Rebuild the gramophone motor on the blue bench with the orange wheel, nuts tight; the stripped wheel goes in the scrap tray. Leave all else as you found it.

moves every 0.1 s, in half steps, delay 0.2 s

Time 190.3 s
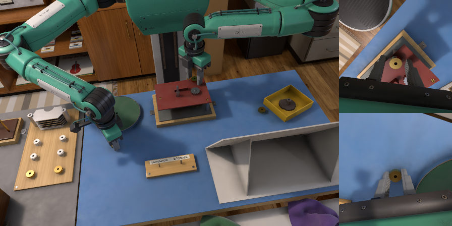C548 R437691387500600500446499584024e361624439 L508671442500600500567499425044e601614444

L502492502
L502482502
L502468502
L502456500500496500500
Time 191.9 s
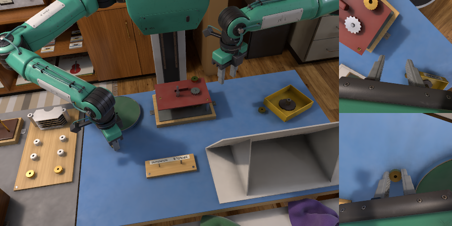C548 R437691387500600500447499584024e361624439 L539662429500600499568500574044e625609465

L569502476500392498500e526502537
L570504474500392498500e526504537
L570518474498392500500e524512537
L567538476498398500500e522516535
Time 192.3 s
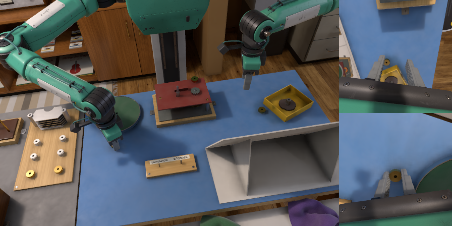C548 R437691387500600500447499584024e361624439 L552663424500600500502500600044e631609473

L557558483500414500500e511522522
L542568487500434500500e508524513
L525562491500458500500
L510548497498480498500
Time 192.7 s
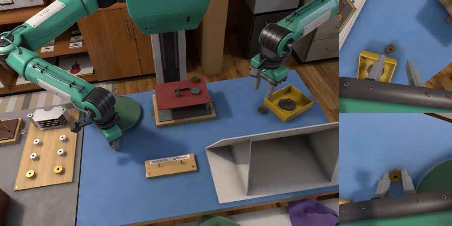C548 R438691387499600500447499584024e361624439 L566672419500600500437500578044e636612480

L502530500
L500514502
L500504502500500500500
hold
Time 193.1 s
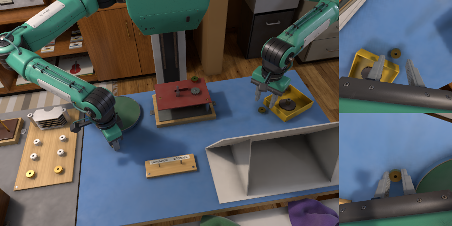C548 R438691387500600500446499584024e361624439 L568682418501600500427501568044e636616481

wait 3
L498498500
hold
L498498502
hold
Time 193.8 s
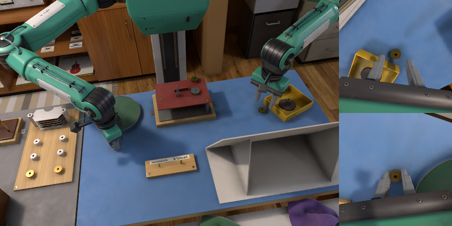C548 R438691387500600500447499584024e361624439 L568682418501600500427501568044e636616481

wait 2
Re500510498 L500504500e496512500
L500512500
L500524502
L498534502
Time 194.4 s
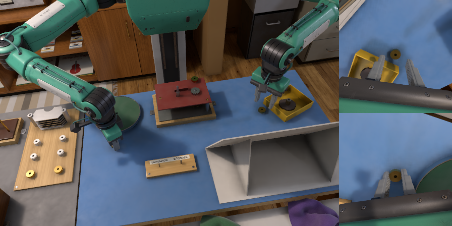C548 R438691387500600500446499584024e361625439 L568683418501600500427501568044e636617481

L498536502
L500528500500500502500
L500516502
L500506502
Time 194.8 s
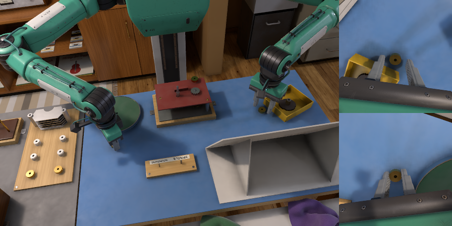C548 R438691387500600500447499584024e361625439 L568689418501600500427501568044e636620480

hold
L500500502500500500460
L500500502500500500460
L500498502500500500464
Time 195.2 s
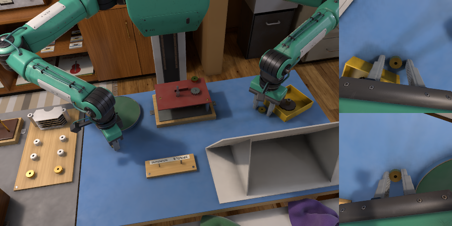C548 R438691387500600500447499584024e361625439 L568692418500600500426500568044e636621481

hold
hold
hold
R500494502 L498494502
R500486502 L498486502
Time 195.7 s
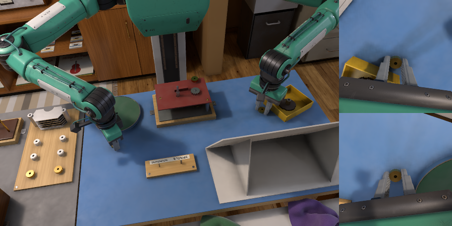C548 R438691387500600500447499584024e361625439 L568692418500600500427500568024e636621481

R501464504500498500500 L498466502498498500500
R507444509500492500500 L494448501498494500500
R522426521500474500500 L476430501500482500500e490472481
R542418535500454498500 L454420500502468500500
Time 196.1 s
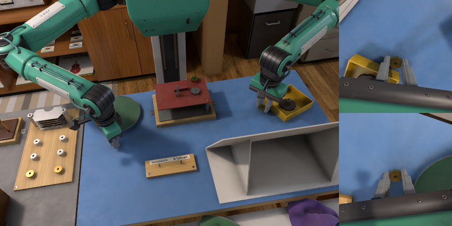C548 R438686387500600501445499584024e360624439 L567687418500600499426500567024e636620481

R562416554500432498500 L428416499500446500500
R578422568502414498500e536466470 L403422498500428500500
R585440577502402500500 L389438498500418500500
R589460580502400500500 L385458500500414500500e428472414
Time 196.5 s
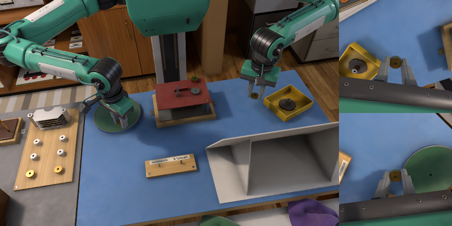C548 R449669397500600500416500555024e363618436 L555670418500600499408500540024e632614475

R589480580502400498500 L383476500500412500500e424476418
R585492577500404498500 L389490498500416500500
R570498565500420498500 L409498499500430502500
R552502549500440498500 L432502500500448502500
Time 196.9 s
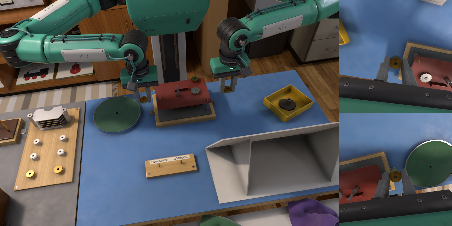C548 R468662413500600500401500483024e374614429 L531663418501600500403501478024e618608457

R533512530500464498500 L459512503500468502500
R514522516500484500500 L482522502498486500500
R505522507e504506497 L496522501498496500500
R502514502 L500514502
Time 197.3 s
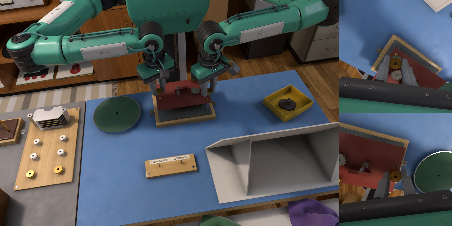C548 R478664422500600500415500447024e385615423 L518665417501600500415501447024e606608448

R500506502500500500500 L500506502
hold
hold
hold
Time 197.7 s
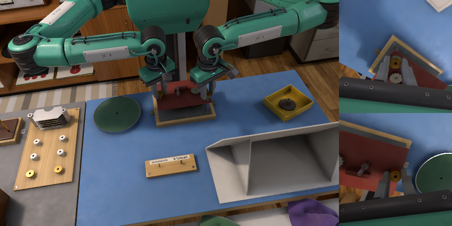C548 R478667422500600500416500446024e385616423 L517668417501600500416500446024e606610447

hold
hold
R498498502
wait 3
R500504502 L502504502
R500510500 L502508502500498500500
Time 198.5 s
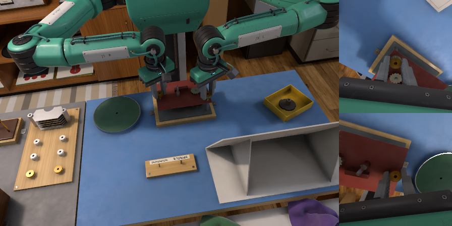C548 R478667422500600500416500446024e385616423 L517667417501600500416500446024e606610447

R500512500 L500512504
R500510502 L500512502
R500506504 L500508502
hold
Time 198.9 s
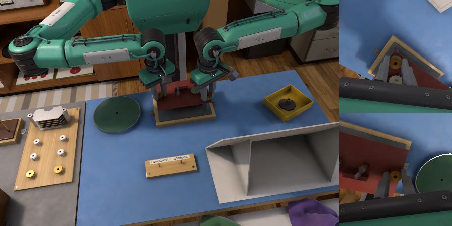C548 R478670422500600500416500446024e385617423 L518670418501600500416501446024e606611447

hold
R500502502500548500500 L500500502500550500500e500496500
R500502502500598500500 L500502502500600500500
R500502502498620500500 L500502502500618500500
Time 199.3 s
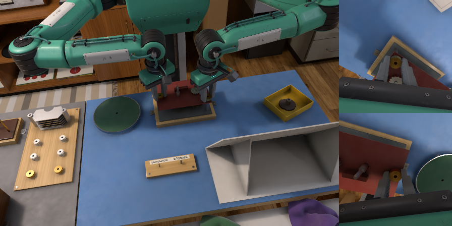C548 R478670422500600500409500458024e385618423 L518670417500600500409500458024e606611447

R500502502498622500500e500500500 L500502502500620500500e496506498
R500502502498620500500 L500502502500620500500
R500502502500620500500 L498502502502620500500
R500502502500620500500e500506500 L498502502502620500500e496504498
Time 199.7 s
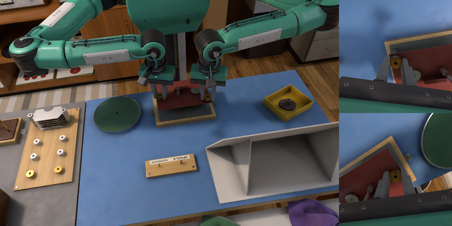C548 R478670422500600500406500534024e385618423 L518671417500600499406501534024e606612447

R500502502500620500500 L498502502500620500500
R500502502498620500500e498500500 L498502502500620500500
R500502504498620500500 L498502502500620500500
R500502504500620500500 L496502501500620502500e500502500
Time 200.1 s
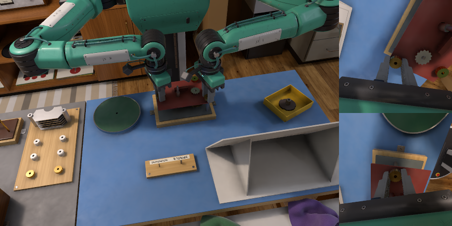C548 R478670422500600500478500598024e385618423 L518671417501600500478500598024e606612447

R500502504500620500500e498502500 L496502501502622500500
R500502504500620500500 L498502504500620500500
R500502504500620500500 L498502502500620502500
R500502504500620500500 L500502502500620502500
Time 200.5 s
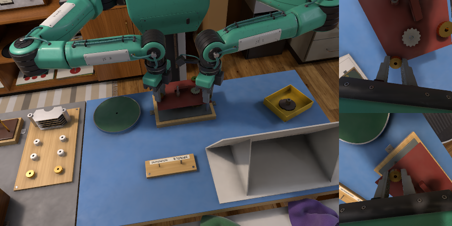C548 R478670422500600500554500584024e385618423 L518671417501600500554499584023e606612447

R500502504500620500500e500502500 L498502502500620500500e498504498
R500502504500620500500 L498502502500620500500
R499502506500620500500 L498502502500620500500
R499502506500620502500e502502498 L498502502500618500500e498504498
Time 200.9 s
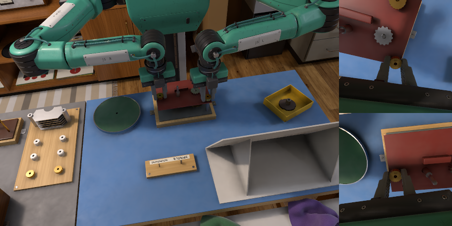C548 R478670422501600500599499510024e385619423 L518671417501600500599499510022e606613447

R501502506500612502500 L498502502502610500500
R501502504500570500500 L498502502502570500500
R501502504500516500510 L498500502500518502512
R501500504500454500500 L498498502500456502500e500500500
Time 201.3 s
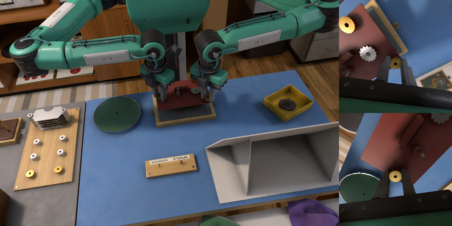C548 R478670422500600500573500432024e385619423 L518671417501600500573499432022e606613447

R501498504502406500500 L500498502500406500500
R500496502502384500500 L500496502500384500500e500494500
R500498502500380500500 L500496502500380500500
R500498502500380500500 L500496502500380500500
